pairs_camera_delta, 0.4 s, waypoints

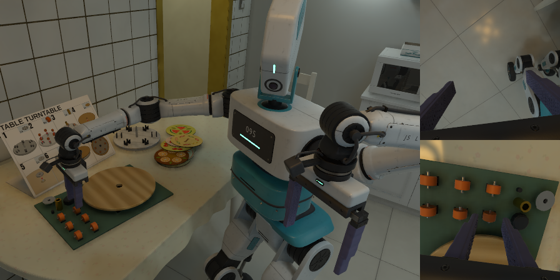R -474 210 1165, -14 83 54, -72 -47 52, 43. L 205 203 661, -5 88 47, -50 -43 75, 128. Base. Camera 820, 5 -88 -47

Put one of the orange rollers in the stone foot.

R: position x=-4 y=+34 z=+24 | L: position x=+0 y=+0 z=+0 | base forward=+0 left=+0 turn_left=+0.0
